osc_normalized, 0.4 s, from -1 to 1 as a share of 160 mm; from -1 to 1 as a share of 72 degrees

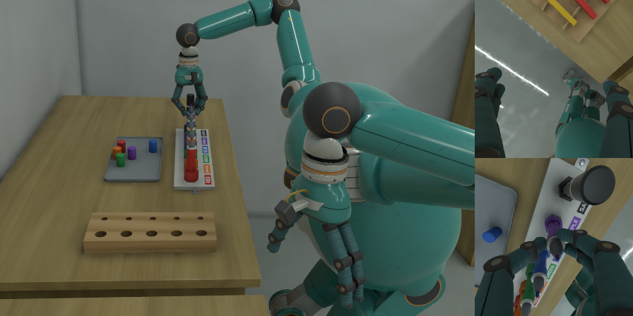R 384 -471 115, -3 -3 -100, -91 -41 4, 16, tips 0 -17 145, 12 12 145, -12 20 147. L 239 497 215, 0 0 -100, 57 -82 0, 126, tips 0 75 145, 12 -74 147, -12 -74 147. Base. Camera 434 1098 653, -12 -91 -40, -99 11 5

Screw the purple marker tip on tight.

[0.019, 0.007, 0.195, 0.000, 0.000, 0.037, 0.53, 0.000, -0.031, 0.001, 0.000, 0.071, 0.004, 0.000, 0.026, -0.001, 0.000, 0.000, 0.000, 0.000, 0.000, 0.000, -1.00, 0.000, 0.000, 0.000, 0.000, 0.000, 0.000, 0.000, 0.000, 0.000, 0.000, 0.000, 0.000]
